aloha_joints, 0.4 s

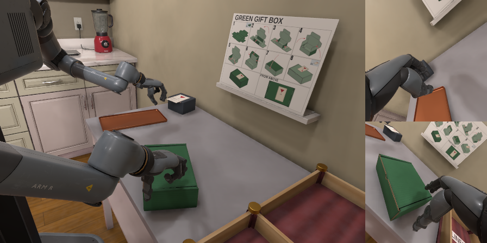R joints 58 72 -99 105 -19 -5 96, 530 -136 115, 13 14 -98, 69 70 19, 96, tips 17 -10 123, 29 102 125, 6 104 124, -13 40 66. L joints -20 48 -15 119 -17 -65 80, 465 423 129, 21 20 -96, -75 -60 -29, 24, tips 17 -27 124, 25 -67 124, 6 -67 125, -13 -40 67. Torso joints 759. Base. Camera 559 -601 529, 2 89 -45, 100 0 4
[-0.351, 0.832, -0.265, 2.072, -0.289, -1.136, 1.397, 0.25, 0.017, -0.027, 0.124, 0.025, -0.067, 0.124, 0.006, -0.067, 0.125, -0.013, -0.040, 0.067, 1.014, 1.253, -1.735, 1.828, -0.339, -0.085, 1.678, 1.00, 0.017, -0.010, 0.123, 0.029, 0.102, 0.125, 0.006, 0.104, 0.124, -0.013, 0.040, 0.066, 0.759, 0.000, 0.000, 0.000]

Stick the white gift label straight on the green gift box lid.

[-0.402, 0.788, -0.153, 1.837, -0.622, -0.946, 1.663, 0.24, 0.017, -0.027, 0.124, 0.025, -0.066, 0.125, 0.006, -0.067, 0.125, -0.013, -0.040, 0.066, 1.014, 1.251, -1.735, 1.825, -0.339, -0.082, 1.677, 0.99, 0.016, -0.010, 0.123, 0.029, 0.104, 0.125, 0.006, 0.104, 0.124, -0.013, 0.040, 0.066, 0.759, 0.000, 0.000, 0.000]
